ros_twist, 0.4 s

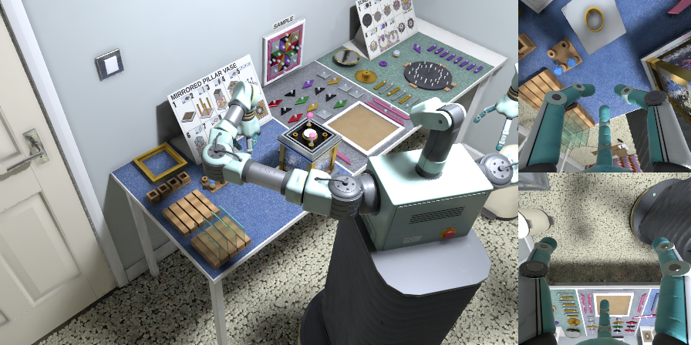R 304 -451 255, 0 0 -100, 0 100 0, 142, tips 0 -82 147, 71 41 147, -71 41 147. L 492 395 159, -1 0 -100, 52 -85 -1, 34, tips 0 25 147, 22 -12 146, -22 -13 147. Base. Camera -705 610 1329, 67 -15 -73, -21 -98 1

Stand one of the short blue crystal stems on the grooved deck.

right_twist: {linear: {x: 0.000, y: 0.001, z: 0.000}, angular: {x: 0.00, y: 0.00, z: 0.00}}
right_gripper: {position: 0.142}
right_thumb: {thumb_x: 0.000, thumb_y: 0.000, thumb_z: 0.000}
right_index: {index_x: 0.000, index_y: 0.000, index_z: 0.000}
right_middle: {middle_x: 0.000, middle_y: 0.000, middle_z: 0.000}
left_twist: {linear: {x: 0.033, y: 0.153, z: -0.136}, angular: {x: -0.01, y: 0.00, z: -0.03}}
left_gripper: {position: 0.034}
left_thumb: {thumb_x: 0.000, thumb_y: 0.000, thumb_z: 0.000}
left_index: {index_x: 0.000, index_y: 0.000, index_z: 0.000}
left_middle: {middle_x: 0.000, middle_y: 0.000, middle_z: 0.000}
cmd_vel: {linear: {x: 0.000, y: 0.000}, angular: {z: 0.000}}
